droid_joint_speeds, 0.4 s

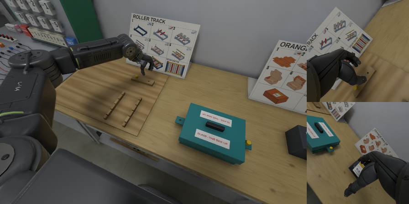R joints 46 122 -54 127 109 -37 -6, 356 -422 243, 0 0 -100, 97 25 0, 81, tips 13 -10 103, 18 89 104, 3 90 105, -11 90 102, -24 88 86. L joints 78 53 -87 83 74 -47 17, 626 278 125, 0 -1 -100, -95 30 0, 37, tips 13 -14 105, 20 -64 106, 6 -64 106, -8 -33 56, -18 -33 50. Torso joints 722. Base. Head 23 52. Camera 122 29 585, 56 24 -79, 39 -92 0

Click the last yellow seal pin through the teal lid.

[0.00, 0.00, 0.00, 0.00, 0.00, 0.00, 0.00, 0.00, 0.000, 0.000, 0.000, 0.000, 0.000, 0.000, 0.000, 0.000, 0.000, 0.000, 0.000, 0.000, 0.000, 0.000, 0.000, -0.18, -0.11, 0.05, -0.67, 0.44, 0.21, -0.70, 0.54, 0.000, 0.000, 0.000, 0.000, 0.000, 0.000, 0.000, 0.000, 0.000, 0.000, 0.000, 0.000, 0.000, 0.000, 0.000, 0.001, 0.000, 0.000, 0.000, 0.00, 0.00]
